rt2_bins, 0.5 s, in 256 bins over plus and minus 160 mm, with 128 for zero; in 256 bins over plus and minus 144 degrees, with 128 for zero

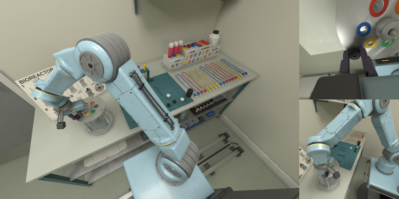R 452 354 190, 0 0 -100, 2 -100 0, 24. Base. Camera 9 151 710, 56 -28 -78, -45 -90 0

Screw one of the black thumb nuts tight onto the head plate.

0 136 123 128 128 128 74 255 128 128 128
